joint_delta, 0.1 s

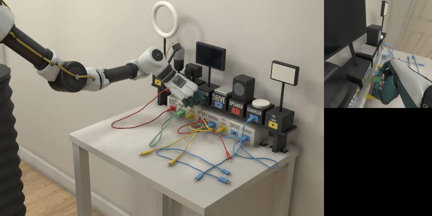R joints 36 18 50 -27 -64 110, 599 -521 92, 49 -9 -87, -18 -98 0, 8, tips 18 31 107, 18 62 109, 6 45 62, -10 43 56, -22 42 51. Torso joints 422. Base. Camera -818 -1371 809, 75 52 -41, 58 -82 1

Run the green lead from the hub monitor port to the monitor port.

R500500501500500501492t503527483i506473481m500499501r500500500l500500500 B500500500
